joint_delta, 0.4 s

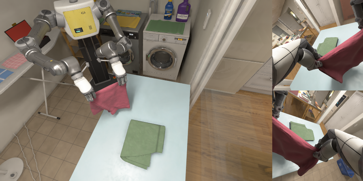R joints 83 39 -70 57 -108 53 -154, 834 -101 317, 6 1 -100, 97 23 6, 2, tips 16 34 134, 25 52 135, 2 54 136, -12 51 132. L joints 59 16 -31 81 15 -92 49, 803 95 318, 7 1 -100, -99 -13 -7, 3, tips 16 -34 135, 25 -51 135, 9 -54 137, -11 -53 132. Torso joints 805. Base. Camera 1377 -20 986, -57 22 -80, 41 91 -4

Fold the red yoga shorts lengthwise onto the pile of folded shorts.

R499499501497502500496498t505536484i494480490m503487493r500500500 L501500500498500501499497t505458481i493520490m496513493r500502499 B502498502
